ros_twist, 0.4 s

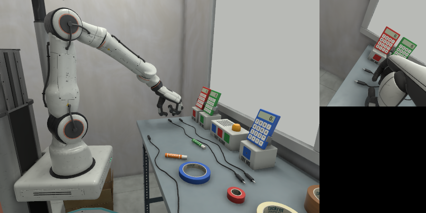R 482 334 43, -1 11 -99, 99 13 0, 10, tips 24 44 154, 25 89 157, 9 61 105, -14 57 94, -30 55 85. Base. Camera 381 -712 401, 4 96 -27, 100 -4 0

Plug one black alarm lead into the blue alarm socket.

twist: {linear: {x: 0.002, y: 0.014, z: -0.008}, angular: {x: -0.01, y: -0.01, z: 0.08}}
gripper: {position: 0.009}
thumb: {thumb_x: 0.000, thumb_y: 0.000, thumb_z: 0.000}
index: {index_x: 0.000, index_y: 0.000, index_z: 0.000}
middle: {middle_x: 0.000, middle_y: 0.000, middle_z: 0.000}
ring: {ring_x: 0.000, ring_y: 0.000, ring_z: 0.000}
little: {little_x: 0.000, little_y: 0.000, little_z: 0.000}
cmd_vel: {linear: {x: 0.000, y: 0.000}, angular: {z: 0.000}}
